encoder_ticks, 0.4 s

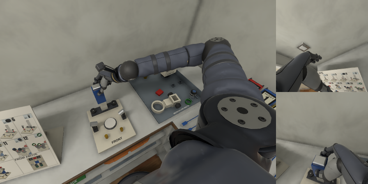R joints 75 63 -92 122 36 -44 107, 533 -155 188, 14 58 -80, 97 -24 -1, 32, tips 16 22 125, 24 69 126, 6 69 125, -10 43 56, -22 42 51. L joints 103 47 -70 104 75 -96 54, 551 200 444, 0 0 -100, -100 0 0, 96, tips 15 12 123, 21 -106 124, 4 -106 125, -13 -107 122, -28 -104 102. Torso joints 737. Base. Head -40 50. Camera 109 -50 643, 49 -41 -77, -64 -76 0
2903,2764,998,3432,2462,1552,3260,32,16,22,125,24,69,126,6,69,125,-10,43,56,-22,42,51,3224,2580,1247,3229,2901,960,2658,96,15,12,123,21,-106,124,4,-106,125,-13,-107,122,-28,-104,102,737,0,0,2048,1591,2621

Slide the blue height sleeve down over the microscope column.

2747,2772,1038,3376,2280,1702,3381,17,17,37,121,23,62,124,6,64,123,-11,43,56,-21,41,52,3224,2580,1247,3230,2901,961,2658,96,15,12,123,21,-106,124,4,-106,125,-13,-107,122,-28,-104,102,737,0,0,2048,1592,2620
